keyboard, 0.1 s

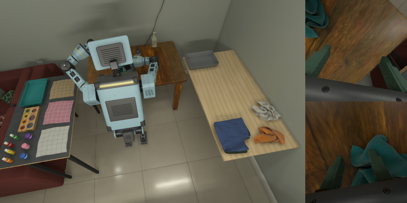R -325 1395 1296, -1 100 2, -99 0 -17, 43. L -598 1134 1268, 0 100 0, -83 0 -56, 88. Base. Camera 2207, -3 83 55, 100 4 0

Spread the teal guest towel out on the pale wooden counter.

R> f2
